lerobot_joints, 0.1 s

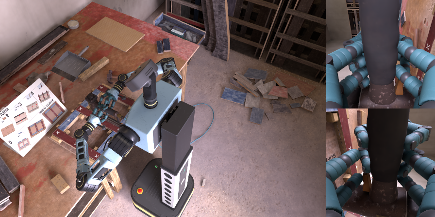R joints 43 52 -67 107 140 -39 -87, 421 -5 1024, 0 98 -19, 0 19 98, 49, tips 19 -33 131, 19 33 131, -19 32 131, -19 -34 131. L joints 22 47 -48 107 141 -44 -96, 403 4 1030, 3 -100 0, 1 0 -100, 34, tips 19 25 130, 19 -25 130, -19 -21 130, -19 25 131. Torso joints 760. Base. Camera -424 648 2382, 31 -50 -81, -85 -52 -1
{"right_j1.pos": 43.3, "right_j2.pos": 52.4, "right_j3.pos": -66.7, "right_j4.pos": 106.9, "right_j5.pos": 140.3, "right_j6.pos": -38.9, "right_j7.pos": -86.9, "right_grip.pos": 44, "right_thumb_x.pos": 19.0, "right_thumb_y.pos": -32.9, "right_thumb_z.pos": 130.7, "right_index_x.pos": 18.6, "right_index_y.pos": 32.7, "right_index_z.pos": 130.9, "right_middle_x.pos": -18.6, "right_middle_y.pos": 31.7, "right_middle_z.pos": 130.8, "right_ring_x.pos": -18.6, "right_ring_y.pos": -33.6, "right_ring_z.pos": 130.6, "left_j1.pos": 22.3, "left_j2.pos": 47.1, "left_j3.pos": -48.4, "left_j4.pos": 107.1, "left_j5.pos": 141.2, "left_j6.pos": -43.8, "left_j7.pos": -95.7, "left_grip.pos": 30, "left_thumb_x.pos": 18.8, "left_thumb_y.pos": 25.2, "left_thumb_z.pos": 130.2, "left_index_x.pos": 18.6, "left_index_y.pos": -24.6, "left_index_z.pos": 130.3, "left_middle_x.pos": -18.6, "left_middle_y.pos": -21.4, "left_middle_z.pos": 130.3, "left_ring_x.pos": -18.6, "left_ring_y.pos": 24.6, "left_ring_z.pos": 130.6, "t1.pos": 759.6, "forward.pos": 0.0, "left.pos": 0.0, "turn_left.pos": 0.0}

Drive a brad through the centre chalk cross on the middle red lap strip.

{"right_j1.pos": 43.3, "right_j2.pos": 52.4, "right_j3.pos": -66.8, "right_j4.pos": 107.2, "right_j5.pos": 140.1, "right_j6.pos": -38.7, "right_j7.pos": -86.8, "right_grip.pos": 52, "right_thumb_x.pos": 19.0, "right_thumb_y.pos": -37.5, "right_thumb_z.pos": 130.6, "right_index_x.pos": 18.6, "right_index_y.pos": 37.5, "right_index_z.pos": 131.1, "right_middle_x.pos": -18.6, "right_middle_y.pos": 36.9, "right_middle_z.pos": 131.0, "right_ring_x.pos": -18.6, "right_ring_y.pos": -37.5, "right_ring_z.pos": 130.7, "left_j1.pos": 22.3, "left_j2.pos": 47.2, "left_j3.pos": -48.3, "left_j4.pos": 107.5, "left_j5.pos": 141.1, "left_j6.pos": -43.8, "left_j7.pos": -95.9, "left_grip.pos": 17, "left_thumb_x.pos": 18.5, "left_thumb_y.pos": -8.1, "left_thumb_z.pos": 115.1, "left_index_x.pos": 18.6, "left_index_y.pos": 22.2, "left_index_z.pos": 101.3, "left_middle_x.pos": -18.6, "left_middle_y.pos": 24.3, "left_middle_z.pos": 96.4, "left_ring_x.pos": -18.6, "left_ring_y.pos": -24.6, "left_ring_z.pos": 95.6, "t1.pos": 760.1, "forward.pos": 0.0, "left.pos": 0.0, "turn_left.pos": 0.0}
